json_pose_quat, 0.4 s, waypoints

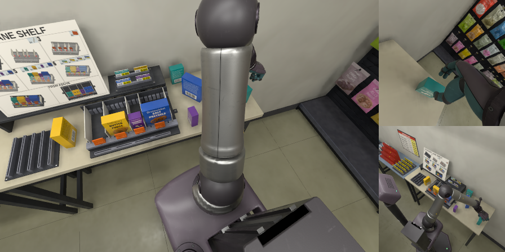R 406 -400 100, 0 0 -100, 4 -100 0, 46, tips 15 17 124, 24 78 125, 6 78 125, -10 40 66, -21 39 59. Base. Camera 2 120 694, 45 -24 -86, -47 -88 0
{"arm": {"position": [0.406, -0.400, 0.100], "rotation": [0.002, -1.000, -0.021, 0.000], "gripper": 0.046, "thumb": [0.015, 0.017, 0.124], "index": [0.024, 0.078, 0.125], "middle": [0.006, 0.078, 0.125], "ring": [-0.010, 0.040, 0.066], "little": [-0.021, 0.039, 0.059]}, "base": [0.000, 0.000, 0.000]}

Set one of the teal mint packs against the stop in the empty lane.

{"arm": {"position": [0.405, -0.396, 0.070], "rotation": [0.000, -1.000, -0.025, 0.000], "thumb": [0.015, 0.016, 0.124], "index": [0.024, 0.077, 0.125], "ring": [-0.010, 0.041, 0.066], "little": [-0.021, 0.039, 0.060]}}
